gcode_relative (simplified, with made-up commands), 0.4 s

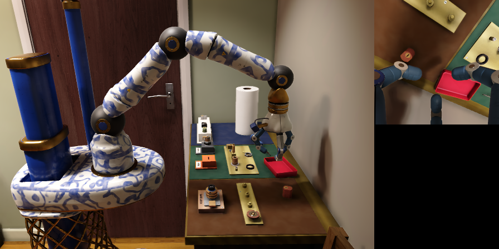R 602 -48 113, 0 0 -100, -1 100 0, 49, tips 0 -32 133, 28 16 133, -29 16 134. Base. Camera 368 -919 554, -5 93 -35, 100 4 -4

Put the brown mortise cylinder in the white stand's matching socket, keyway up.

G91 G1 X25.9 Y-53.8 Z-20.1 A0.2 B-0.4 C-16.3 S48.6
